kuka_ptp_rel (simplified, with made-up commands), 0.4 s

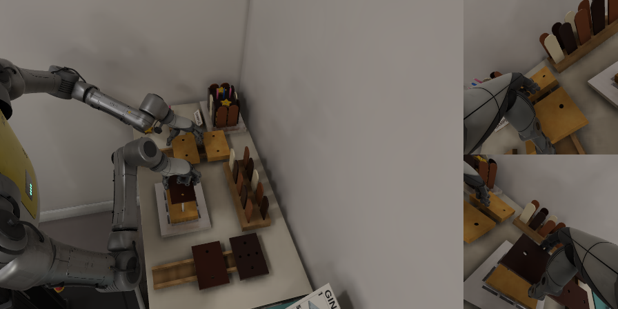R joints 25 2 -56 105 -15 -104 68, 519 37 151, 0 -2 -100, 98 -19 1, 81, tips 11 2 134, 27 99 136, 8 99 136, -11 46 62. L joints 25 49 -50 104 23 -54 48, 620 268 84, 0 0 -100, -98 21 0, 104, tips 8 15 131, 25 -117 132, 7 -118 133, -11 -118 129. Torso joints 929. Base. Camera 314 -623 1105, 34 56 -75, 90 -44 8

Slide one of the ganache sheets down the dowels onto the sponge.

R: PTP_REL {A1 0.47, A2 -0.31, A3 -1.78, A4 -2.34, A5 -1.67, A6 -0.75, A7 -0.02}
R: GRIP(65.8)
L: PTP_REL {A1 0.00, A2 -0.02, A3 -0.01, A4 0.04, A5 -0.04, A6 -0.06, A7 0.03}
